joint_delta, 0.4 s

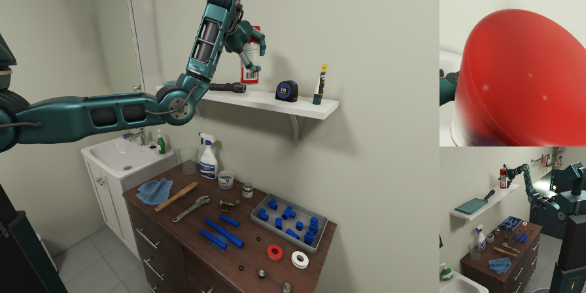R joints -20 83 73 50 -98 91, 670 323 651, 75 44 -49, 51 -86 0, 57, tips 0 -50 152, 13 7 151, -39 23 152. Torso joints 731. Camera 464 -391 654, 10 90 -42, 99 -11 0

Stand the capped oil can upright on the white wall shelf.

R497507450497524480485t500510499i495491496m502492499
